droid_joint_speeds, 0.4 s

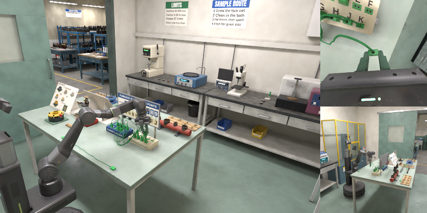R joints 21 47 29 -8 95 -45, 660 -327 185, 10 -18 -98, 38 -90 20, 24. Torso joints 250. Base. Camera -378 -1280 948, 73 58 -36, 63 -77 4

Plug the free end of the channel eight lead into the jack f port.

[0.02, 0.14, -0.37, 0.56, -0.32, 0.59, 1.00, 0.000, 0.000, 0.000, 0.000]
